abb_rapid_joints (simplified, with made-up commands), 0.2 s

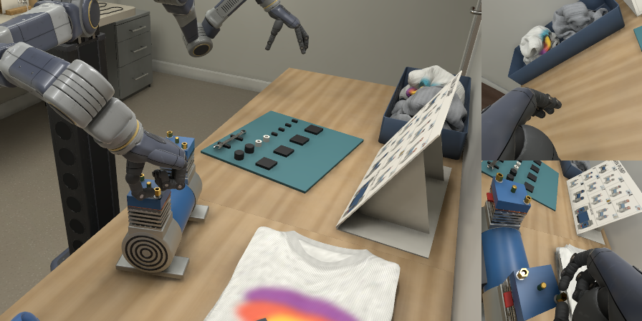R joints 72 88 -82 48 120 -90 -82, 480 -499 977, 0 0 -100, 50 86 0, 4, tips 14 33 106, 22 61 107, 7 43 70, -10 40 64, -22 40 57. L joints 92 47 -51 116 50 -98 5, 374 447 975, 0 0 -100, -97 -26 0, 96, tips 15 12 123, 21 -106 124, 4 -106 125, -13 -107 122, -28 -104 102. Torso joints 552. Base. Camera 858 -1070 1425, -33 81 -49, 91 40 5
T_ROB_R: MoveAbsJ [72.1,87.8,-81.9,48.5,119.9,-90.1,-82.3], v10, fine, tool0;
T_ROB_R: g_MoveTo 4.2;
T_ROB_R: Set_thumb [14.4,32.8,105.8];
T_ROB_R: Set_index [21.6,60.6,107.5];
T_ROB_R: Set_middle [6.7,43.4,70.2];
T_ROB_R: Set_ring [-9.5,40.4,63.9];
T_ROB_R: Set_little [-21.6,40.2,56.5];
T_ROB_L: MoveAbsJ [92.4,47.4,-50.8,115.8,50.1,-98.5,5.2], v10, fine, tool0;
T_ROB_L: g_MoveTo 96.0;
T_ROB_L: Set_thumb [15.1,12.0,123.1];
T_ROB_L: Set_index [21.1,-105.7,124.2];
T_ROB_L: Set_middle [4.0,-106.2,125.3];
T_ROB_L: Set_ring [-12.5,-106.9,121.5];
T_ROB_L: Set_little [-28.1,-104.4,102.2];
Set_torso [551.9];
Set_base [0.0,0.0,0.0];

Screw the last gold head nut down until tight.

T_ROB_R: g_MoveTo 0.0;
T_ROB_R: Set_thumb [7.4,35.8,105.8];
T_ROB_R: Set_index [27.6,56.6,107.5];
T_ROB_R: Set_middle [6.6,43.4,69.4];
T_ROB_R: Set_ring [-9.6,40.5,63.2];
T_ROB_R: Set_little [-21.5,40.2,56.5];
